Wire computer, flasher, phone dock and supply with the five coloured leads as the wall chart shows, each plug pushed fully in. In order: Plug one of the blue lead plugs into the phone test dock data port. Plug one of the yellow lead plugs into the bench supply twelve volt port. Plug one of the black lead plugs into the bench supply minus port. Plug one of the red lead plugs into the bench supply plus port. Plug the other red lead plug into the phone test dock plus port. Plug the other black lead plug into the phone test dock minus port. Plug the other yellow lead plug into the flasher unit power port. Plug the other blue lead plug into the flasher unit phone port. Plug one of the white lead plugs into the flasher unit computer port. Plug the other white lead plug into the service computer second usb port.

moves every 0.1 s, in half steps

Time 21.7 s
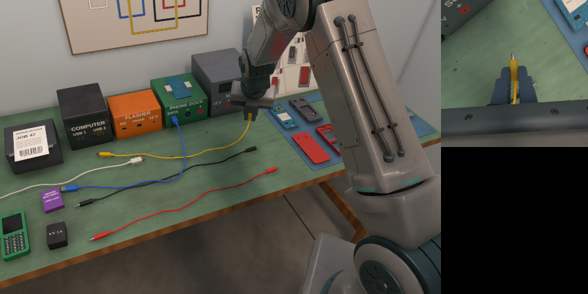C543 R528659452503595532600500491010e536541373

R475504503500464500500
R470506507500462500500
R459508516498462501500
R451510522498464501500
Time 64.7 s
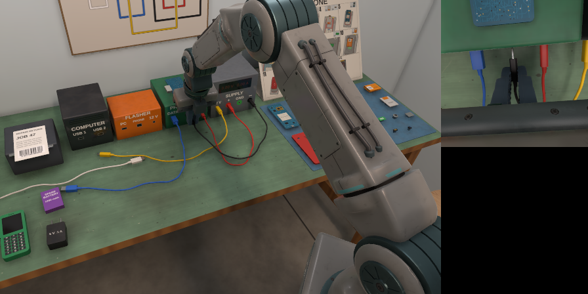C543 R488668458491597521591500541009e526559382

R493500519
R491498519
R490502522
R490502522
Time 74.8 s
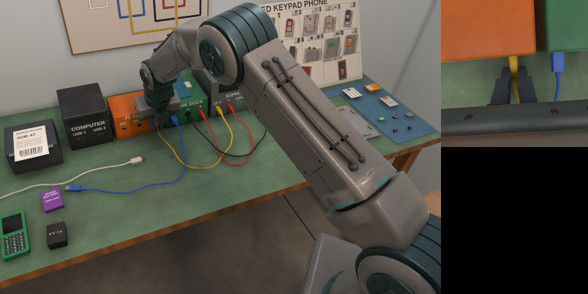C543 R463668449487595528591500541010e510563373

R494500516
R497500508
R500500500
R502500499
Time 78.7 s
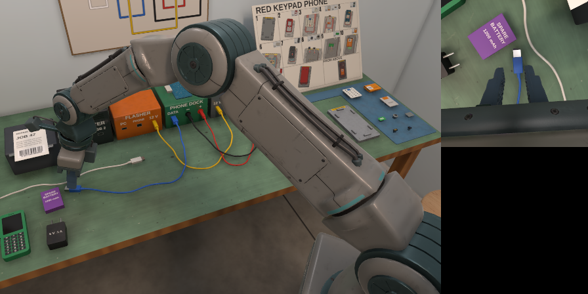C543 R421668395476597498494500600027e503564365

hold
hold
hold
R498518505
R496536511501502502500
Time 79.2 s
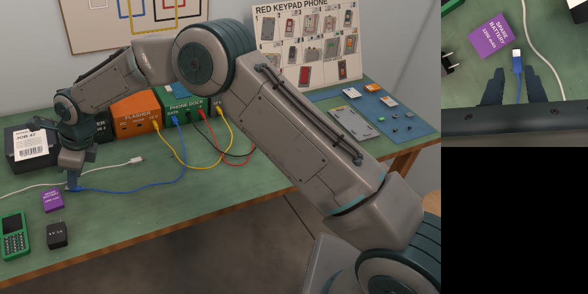C543 R421668396476597498495500600027e502565366

R497540508
R499532503
R500522500
R500514500
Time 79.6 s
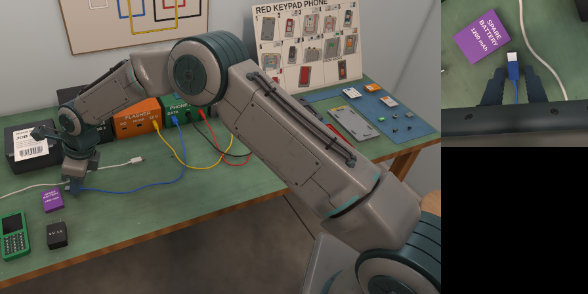C543 R421676397476597499495500600027e501570367

R500508500
R500506500
R500506500
hold
hold
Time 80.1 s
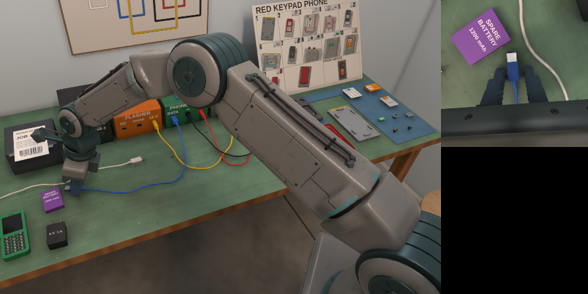C543 R421677397475597499495500600027e501570367

R500506500500500500473
hold
hold
hold
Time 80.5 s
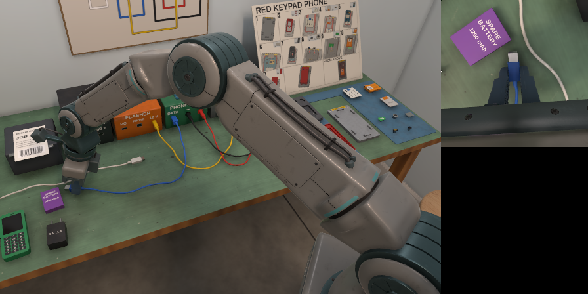C543 R421677397475597499495500600014e501570367

R503494501499504498500
R506474504499512498500
R510448508500520500500
R517432514500528500500
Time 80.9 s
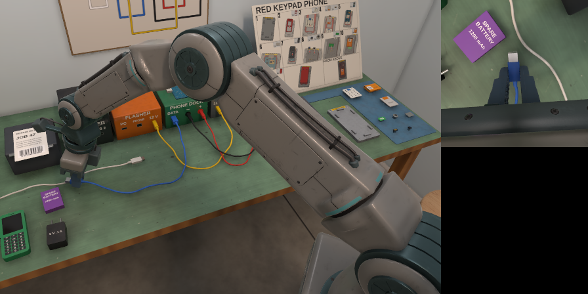C543 R422671398476597501504500600014e502566365

R528438522500534500500
R537458534500536500500
R547478545500538500500
R552492551499538498500
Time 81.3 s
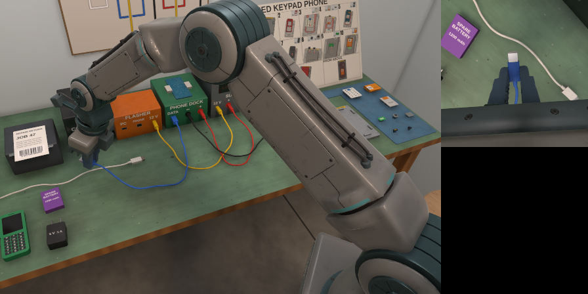C543 R431661406477597508534500594014e506556363

R554498555501536497500
R554500555502536499500
R554502555500538500500
R554502555500538500500
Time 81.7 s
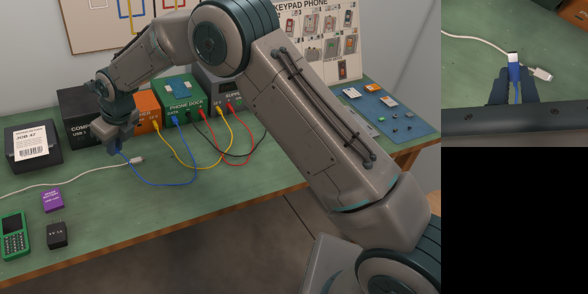C543 R443662418480597514559500581014e509554364

R552502556500538500500
R552500556502538499500
R547502555502536499500
R543506555500534500500
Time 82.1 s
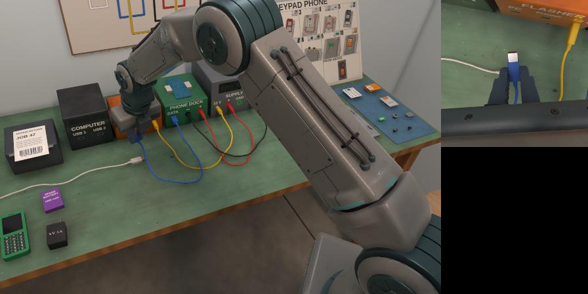C543 R454662430485597519579500561014e510554365

R530514552500532500500
R512526545500528500500
R494530536502522499500
R488528527502516499500
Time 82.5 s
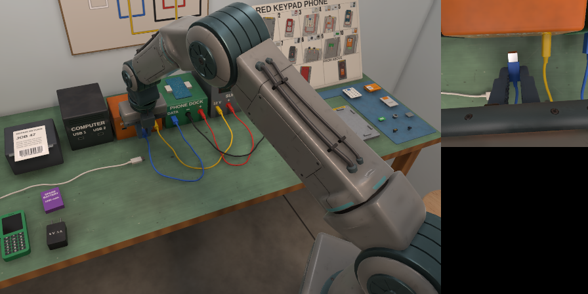C543 R456668440490597522590500544014e507561369

R490518516500510500500
hold
hold
hold
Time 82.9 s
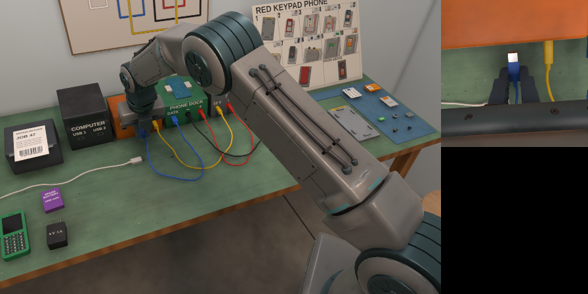C543 R455669441490597522591500542014e506565370

R498498510
R495496518498500501500
R494498520
R493500519
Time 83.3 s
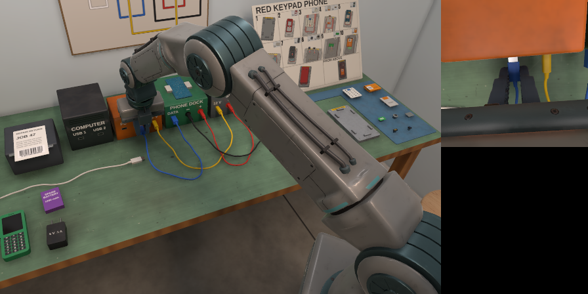C543 R454668444490597521591500542014e506567371

R492500517
R492500521
R490500522
R489500525
